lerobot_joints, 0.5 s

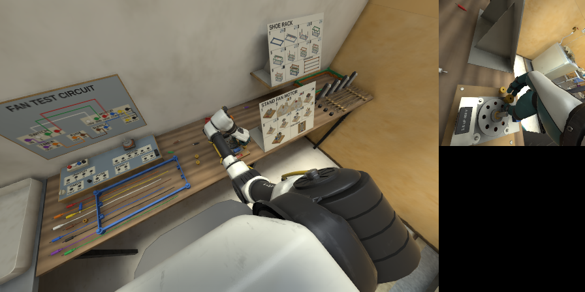R joints 22 5 73 -30 -110 109, 424 -373 895, 0 0 -100, -47 -88 0, 24, tips 15 27 124, 24 66 125, 6 66 126, -10 40 65, -22 40 59. Torso joints 459. Base. Head -29 55. Camera 54 -37 1553, 50 -28 -82, -49 -87 0
{"j1.pos": 21.6, "j2.pos": 5.1, "j3.pos": 73.5, "j4.pos": -30.3, "j5.pos": -109.8, "j6.pos": 108.7, "grip.pos": 25, "thumb_x.pos": 14.7, "thumb_y.pos": 27.2, "thumb_z.pos": 124.1, "index_x.pos": 23.6, "index_y.pos": 66.4, "index_z.pos": 124.9, "middle_x.pos": 6.4, "middle_y.pos": 66.1, "middle_z.pos": 125.5, "ring_x.pos": -9.9, "ring_y.pos": 40.4, "ring_z.pos": 64.8, "little_x.pos": -21.8, "little_y.pos": 39.6, "little_z.pos": 59.0, "t1.pos": 459.1, "forward.pos": 0.0, "left.pos": 0.0, "turn_left.pos": 0.0, "pan.pos": -29.1, "tilt.pos": 54.9}

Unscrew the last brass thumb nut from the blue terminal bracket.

{"j1.pos": 19.6, "j2.pos": 5.0, "j3.pos": 76.3, "j4.pos": -31.2, "j5.pos": -107.1, "j6.pos": 103.2, "grip.pos": 16, "thumb_x.pos": 14.7, "thumb_y.pos": 31.7, "thumb_z.pos": 124.1, "index_x.pos": 23.6, "index_y.pos": 63.9, "index_z.pos": 125.4, "middle_x.pos": 6.4, "middle_y.pos": 62.1, "middle_z.pos": 125.0, "ring_x.pos": -9.9, "ring_y.pos": 40.4, "ring_z.pos": 65.6, "little_x.pos": -20.8, "little_y.pos": 38.6, "little_z.pos": 59.9, "t1.pos": 459.0, "forward.pos": -0.2, "left.pos": 0.1, "turn_left.pos": 0.0, "pan.pos": -29.1, "tilt.pos": 54.9}
